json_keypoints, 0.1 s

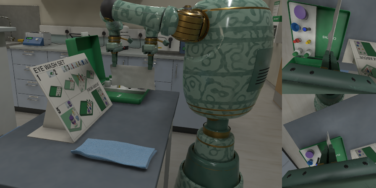R 377 73 1014, -1 1 -100, -44 90 1, 3. L 554 169 1013, -1 -1 -100, -45 89 0, 3. Base. Camera -452 998 1249, 66 -69 -30, -71 -70 3
{"right": {"points": [377.7, 71.7, 1134.1, 381.8, 62.3, 1014.0, 371.8, 82.8, 1014.2]}, "left": {"points": [554.6, 170.2, 1132.6, 548.8, 179.5, 1012.5, 559.0, 159.3, 1012.6]}, "base": [0.0, 0.0, 0.000]}

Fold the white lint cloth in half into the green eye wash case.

{"right": {"points": [383.0, 68.2, 1134.6, 389.2, 58.0, 1014.5, 377.7, 80.9, 1014.7]}, "left": {"points": [559.4, 168.0, 1133.0, 554.4, 178.8, 1012.9, 565.9, 156.5, 1013.0]}, "base": [0.2, -0.2, 0.000]}
